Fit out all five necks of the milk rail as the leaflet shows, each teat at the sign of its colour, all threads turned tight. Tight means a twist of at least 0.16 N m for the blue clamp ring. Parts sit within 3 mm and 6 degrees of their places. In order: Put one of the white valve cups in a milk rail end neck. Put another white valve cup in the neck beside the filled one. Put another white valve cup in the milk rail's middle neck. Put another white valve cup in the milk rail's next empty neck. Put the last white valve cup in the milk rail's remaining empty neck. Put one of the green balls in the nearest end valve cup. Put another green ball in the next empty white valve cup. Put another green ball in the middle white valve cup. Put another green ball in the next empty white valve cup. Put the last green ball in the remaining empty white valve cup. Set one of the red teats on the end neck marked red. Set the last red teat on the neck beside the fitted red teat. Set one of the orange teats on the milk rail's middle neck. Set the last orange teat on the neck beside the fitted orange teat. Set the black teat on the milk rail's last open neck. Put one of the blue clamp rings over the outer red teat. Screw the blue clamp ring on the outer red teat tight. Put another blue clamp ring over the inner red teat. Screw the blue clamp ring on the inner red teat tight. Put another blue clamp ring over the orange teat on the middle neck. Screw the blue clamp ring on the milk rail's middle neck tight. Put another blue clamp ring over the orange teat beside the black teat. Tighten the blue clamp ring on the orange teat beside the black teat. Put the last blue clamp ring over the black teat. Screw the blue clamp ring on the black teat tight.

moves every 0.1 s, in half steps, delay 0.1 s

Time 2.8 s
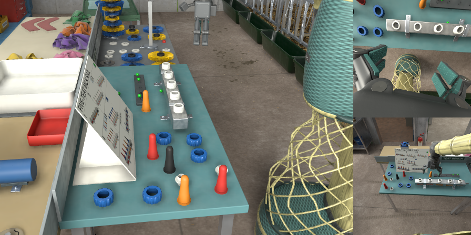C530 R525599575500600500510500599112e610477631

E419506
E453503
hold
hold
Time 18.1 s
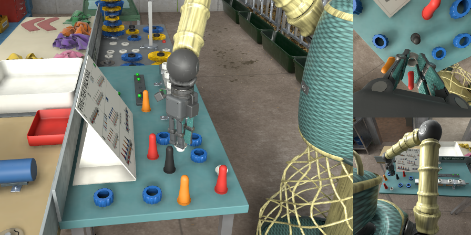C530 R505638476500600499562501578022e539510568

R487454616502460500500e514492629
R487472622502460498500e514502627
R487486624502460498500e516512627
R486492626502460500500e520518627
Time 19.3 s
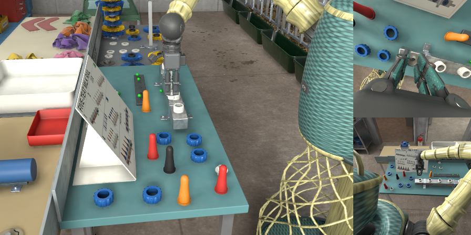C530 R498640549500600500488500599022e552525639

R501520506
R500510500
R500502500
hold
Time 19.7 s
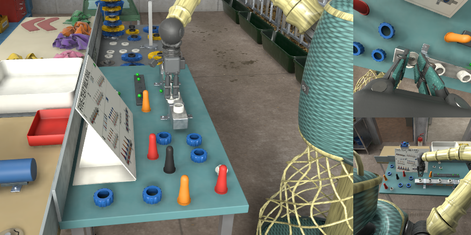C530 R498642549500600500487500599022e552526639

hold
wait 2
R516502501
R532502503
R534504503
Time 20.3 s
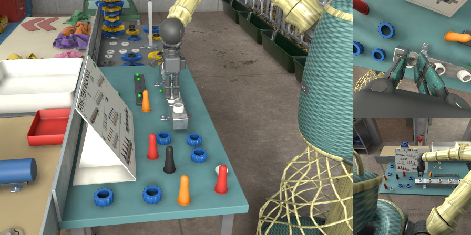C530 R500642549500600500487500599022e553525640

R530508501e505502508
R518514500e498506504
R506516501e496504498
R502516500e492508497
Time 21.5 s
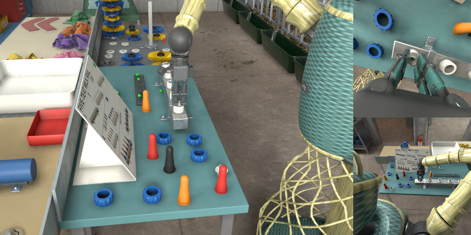C530 R505649550500600500487500599022e551527640

hold
R500500500
hold
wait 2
R500504498500500500528
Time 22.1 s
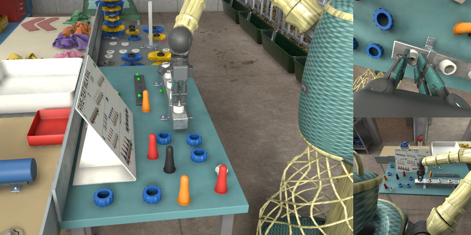C530 R505649550500600500487500599022e552527640

R500506500
R500506500
R502498500
R502484498
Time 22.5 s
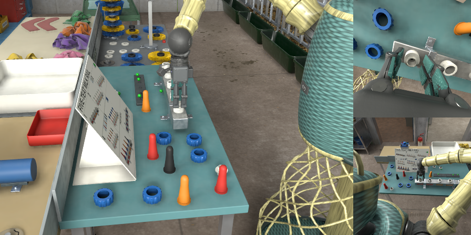C530 R505650550500600499487500599050e551527640

R503470494502500500500
R512466473e503482486
R523470446500502500500e491480469
R535486418500504500500e476472440
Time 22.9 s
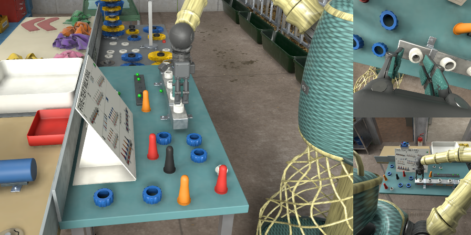C530 R508644544500600500488500599050e552523636

R543502398500504500500e462476415
R546514389500506500500e457482402
R548520391500506500500e456486396
R550524393498506498500e460490391
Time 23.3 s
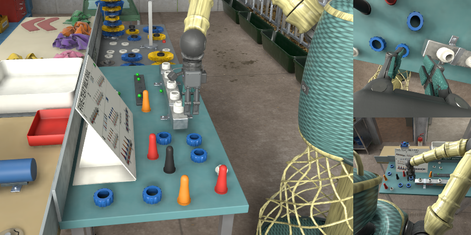C530 R518646521499600501492499600050e543518615

R548524391498506498500e464494389
R548522389498506500500e467498387
R548522391498506500500e473500384
R546524393500508500500e477504386
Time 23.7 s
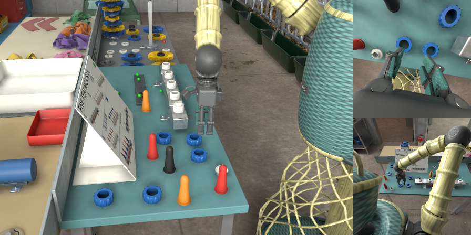C530 R528651497500600501497499600050e536517589

R545524395498508500500e482508387
R540524410e487512403
R532524431498504500500
R520522452
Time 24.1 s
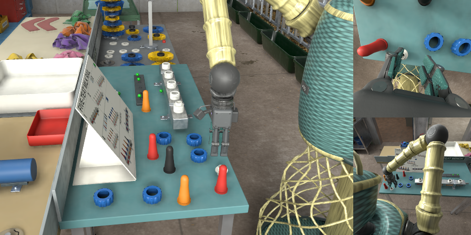C530 R537657477500600501501499600050e533519566

R512518473
R505512487
R502506496
hold
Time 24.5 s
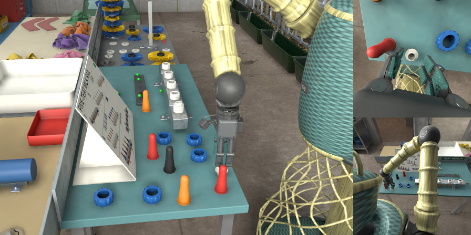C530 R539660473500600500502500600050e532520561

hold
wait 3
R500510498
R500524498e489518491
R500532498e487522487
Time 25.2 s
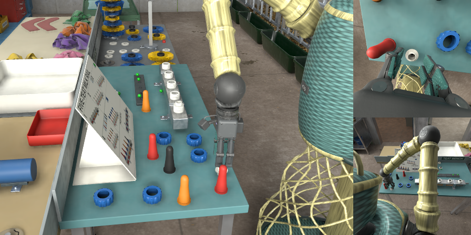C530 R539661473500600500501500600050e531522560

R500532500
R502524500
R502514500500500500467
R500506500
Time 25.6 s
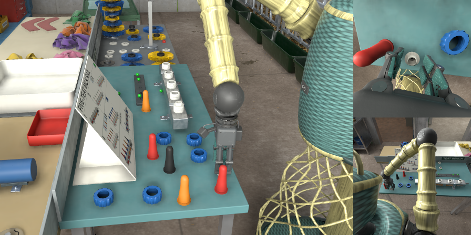C530 R539667473500600500501500600049e530524557

R500502500500502500500
R500500500
hold
R500500500500498500500
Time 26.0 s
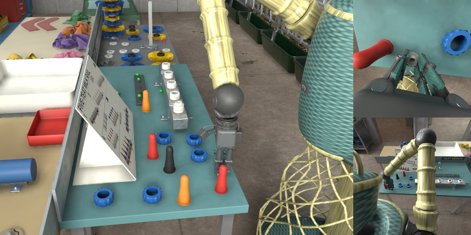C530 R539668473500600500502500600022e530524557

R500500500500498500493
R500500500500500500504
hold
hold
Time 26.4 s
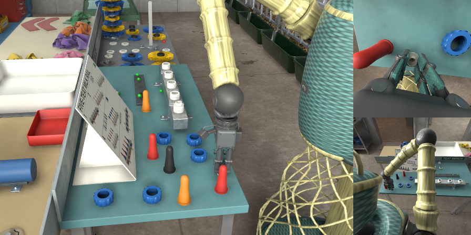C530 R539668473500600500502500600022e530525557

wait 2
R500484502
R497466510
R485448536e510476565
R474438565500498500500e513474599
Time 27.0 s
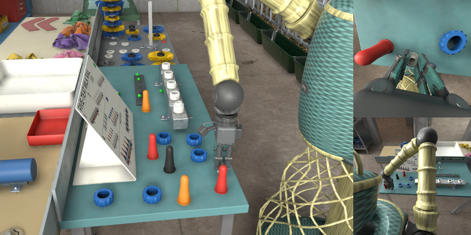C530 R538663475500600500502500600022e532521564

R462440590500496498500e517476621
R457448600502496498500e521482623
R455458603502496500500e525488622
R453464605502496500500e529492620
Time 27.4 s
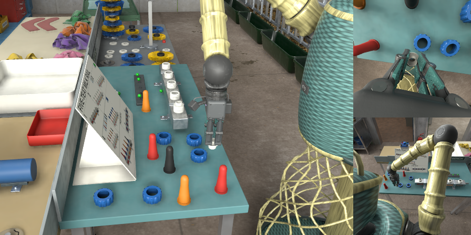C530 R529650495500600499499501600022e536516591

R454466609502496500500e533498619
R454470611502494500500e537504615
R454472609502494500500e540508611
R454474609502496500500e544512606
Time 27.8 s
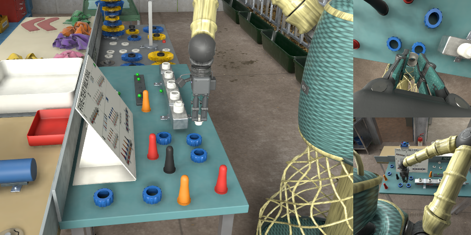C530 R519643519500600499495501600022e545517618

R452476609502496502500e547514600
R452478611502494502500e549518596
R452480611502494500500e548520590
R450484611502496500500e548524582
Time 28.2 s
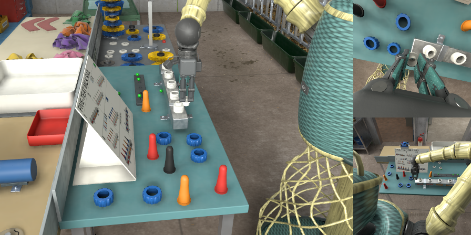C530 R509638543500600499491501600022e556522640

R450490611502496500500e545526576
R454496607502496500500e540528567
R459508594502496500500e531528553
R467520575e519528536
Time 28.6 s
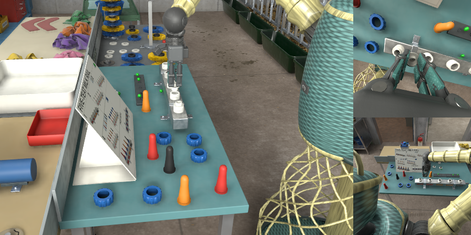C530 R499636567501600499488501599022e565529656

R478526546502498502500
R490526521
R497518506
R498508500
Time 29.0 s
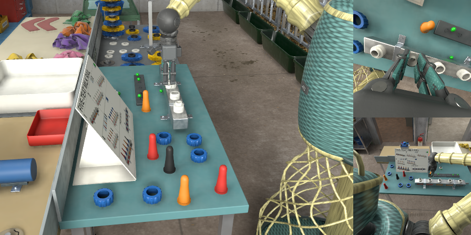C530 R495641576500600500487500599022e566532659

hold
hold
hold
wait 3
R516500501
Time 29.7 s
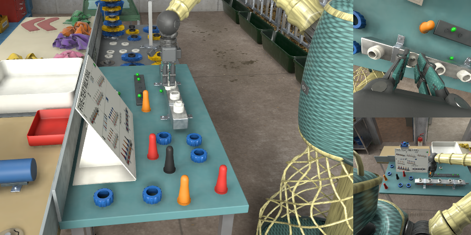C530 R495642576500600500487500599022e565532658

R530502501
R532506503e513504515
R526510504e509508513
R516514501e503506506
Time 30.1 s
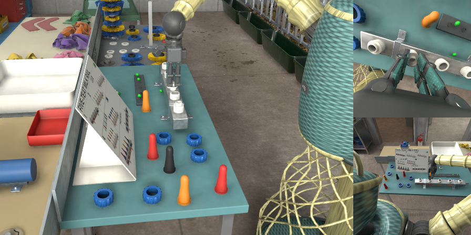C530 R501643577500600500487500599022e568532661

R506514499e496504498
R502514498e494506499
R502516498
R500518500
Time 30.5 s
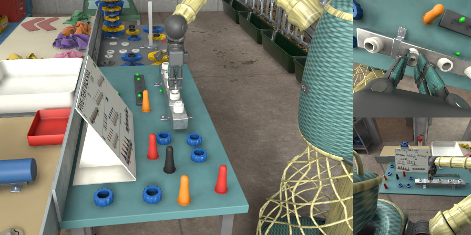C530 R502647577500600500487500599022e567534661

R500520500
R500518498
R500510498
R502504500
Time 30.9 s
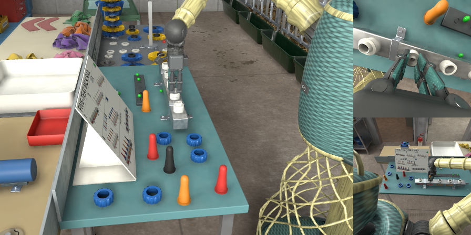C530 R502650577500600500487500599022e566534660

hold
hold
R500502498500500500528
hold
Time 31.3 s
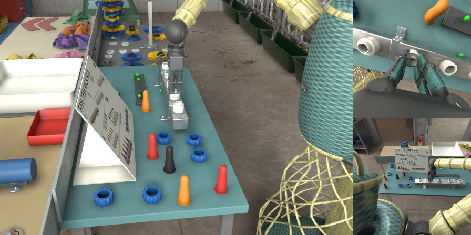C530 R502650577500600500487500599022e566534660

hold
R500496500
R500480500
R494464501e510492503
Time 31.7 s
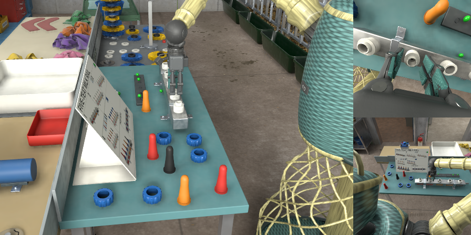C530 R502649577500600500487500599050e566534661

R470452503e506492499
R441450510e493492489
R407468515e472500477
R383488517e453512466
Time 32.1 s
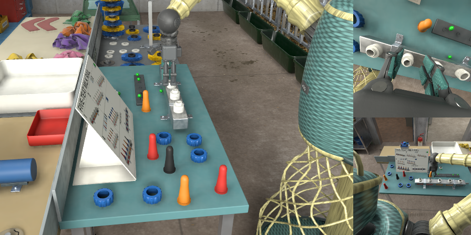C530 R489639579500600500487500599050e565533658

R375506520e442522459
R375514520e438528456
R377522519e435534454
R377526519e435540452
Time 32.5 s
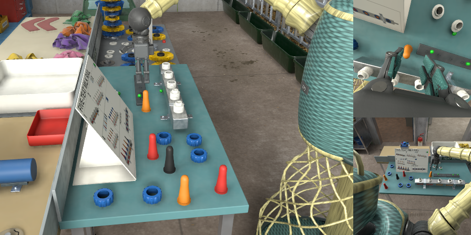C530 R462642584501600500487500599050e551539649

R379536519e435548450
R385544519e435554448
R403552515e443554453
R429556513e454550462
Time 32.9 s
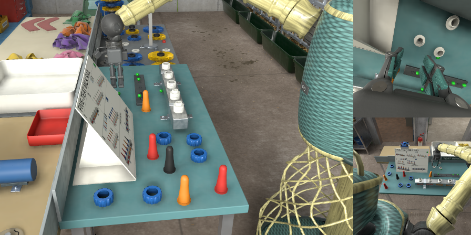C530 R437651588501600500487501599050e537550638

R459548508e472538477
R480536504e483528490
R494520501e494512497
R500510498
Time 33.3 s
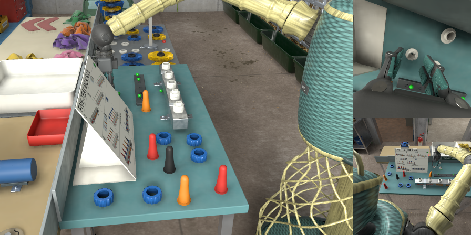C530 R431659589500600500487500599050e533557634

hold
hold
hold
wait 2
R502510498
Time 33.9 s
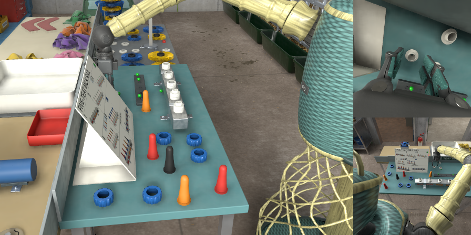C530 R431660589500600500487500599050e533557634

R502522500
R500530500
R500532500
R502526498
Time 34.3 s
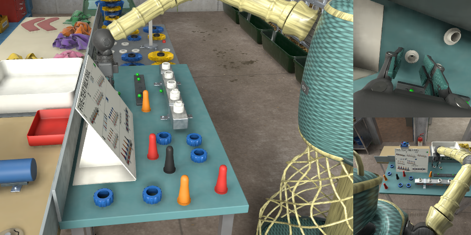C530 R431665589500600500487500599050e532559633

R502514500500500500467
R500504500
R500500500500502500500
hold
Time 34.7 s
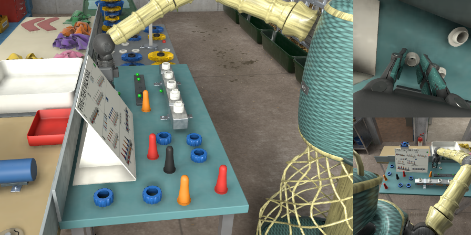C530 R431667589500600500487500599022e531560633

R500500498500500500500
R500500498500498500494
hold
hold
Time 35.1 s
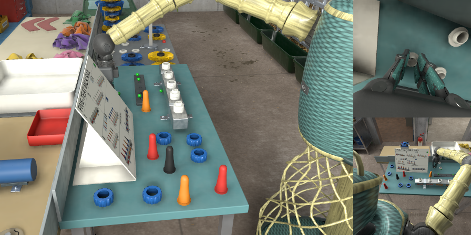C530 R431668589500600500487500599022e531560633

R506486501
R518470504e516484521
R549456512e536466543
R580450519e556450559
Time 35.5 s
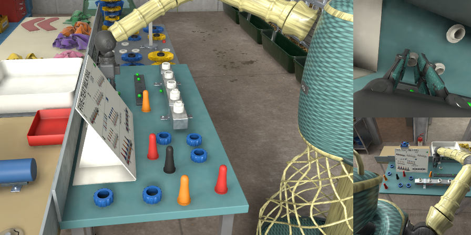C530 R436662590500600500487500599022e535556638

R599446523e569446568
R607448524e577450571
R611452526e581458571
R611454526e585464568
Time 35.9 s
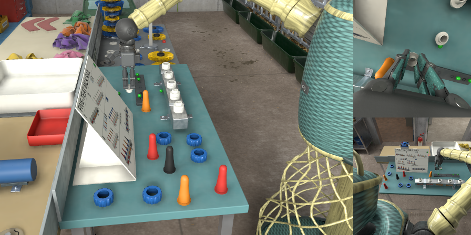C530 R459651596499600500487500599022e552544654

R611456526e586472566
R607458524e586480562
R597466523e577490555
R580476519e564496544
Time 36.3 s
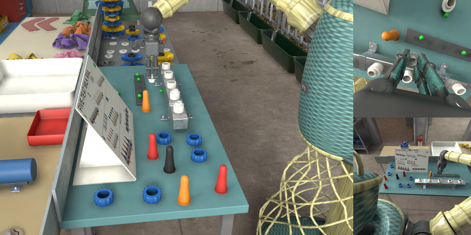C530 R482642601499600500486500599022e572540668

R557490513e543500528
R535498507e526502518
R516502503e511502509
R508502501
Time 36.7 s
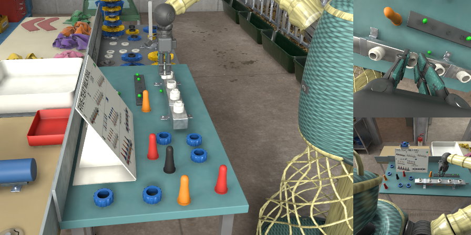C530 R491641603500600500486500599022e578540673

hold
hold
hold
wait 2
R514500501
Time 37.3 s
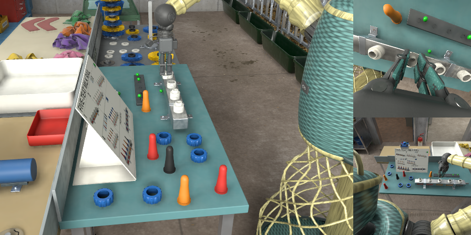C530 R491642603500600500487500599022e579540673

R528502503
R534506503
R528508503
R516512501
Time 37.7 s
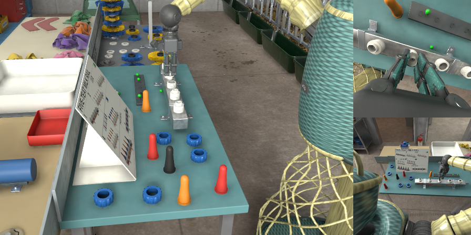C530 R498643604500600500487500599022e583541676

R504514500
R500516498e494510501
R500516498e496510502
R500518500e494508501
